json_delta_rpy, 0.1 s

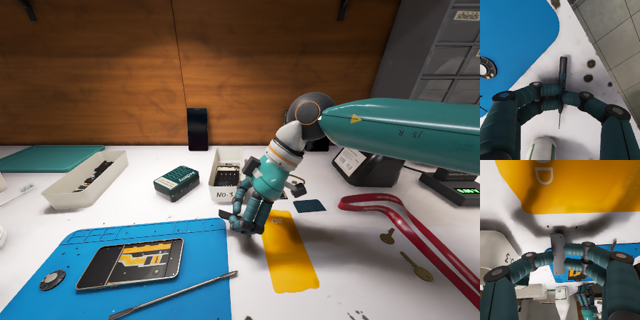R 453 6 774, -7 51 -86, -99 -12 1, 13, tips 0 -17 129, 12 13 131, -12 13 131. L 298 374 756, 2 -1 -100, -76 65 -2, 2, tips 0 11 130, 12 -8 131, -12 -8 131. Base. Head -1 29. Camera 199 -1 1048, 88 -1 -48, -1 -100 0

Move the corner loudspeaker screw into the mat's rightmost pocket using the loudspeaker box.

{"right": {"position": {"x": -1.5, "y": -0.2, "z": 1.4}, "rotation": {"roll": -1.7, "pitch": 0.0, "yaw": -5.3}, "grip": 0.00}, "left": {"grip": 0.00}}
